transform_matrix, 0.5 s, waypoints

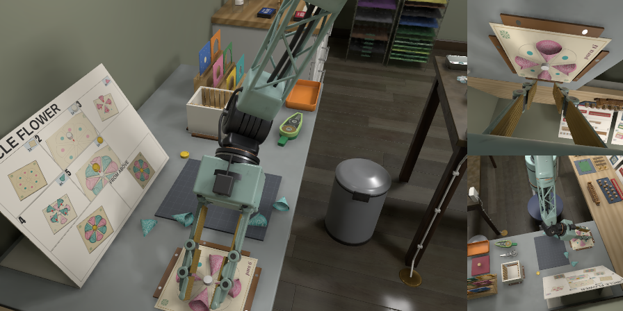R 816 199 44, 2 81 -58, -100 2 0, 46. Camera 656 559 666, 22 -75 -62, -96 -28 1
matrix: -0.009 -1.000 0.016 0.816 -0.580 0.019 0.815 0.199 -0.815 -0.002 -0.580 0.044; gripper: 0.046

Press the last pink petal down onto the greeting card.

matrix: -0.016 -1.000 0.015 0.790 -0.577 0.022 0.816 0.187 -0.816 0.004 -0.577 0.038
